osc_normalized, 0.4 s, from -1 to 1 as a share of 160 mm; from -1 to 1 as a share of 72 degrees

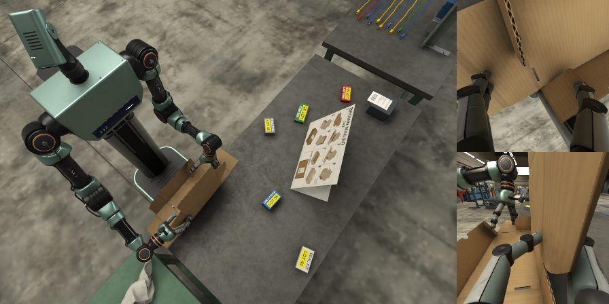R 518 -109 920, 6 100 -6, 100 -6 5, 0, tips 0 8 139, 12 22 145, -12 21 146. L 406 136 841, -13 -28 -95, -40 -87 30, 126, tips 0 76 144, 12 -74 147, -12 -74 147. Base. Camera 860 -93 2093, -30 28 -91, 76 64 -6

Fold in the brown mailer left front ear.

[0.000, 0.000, 0.000, 0.000, 0.000, 0.000, 1.00, 0.000, 0.000, 0.000, 0.000, 0.000, 0.000, 0.000, 0.000, 0.000, 0.019, 0.089, 0.133, -0.060, -0.067, -0.041, -0.67, 0.000, -0.095, 0.008, 0.000, 0.078, -0.005, 0.000, 0.076, -0.004, 0.000, 0.000, 0.000]
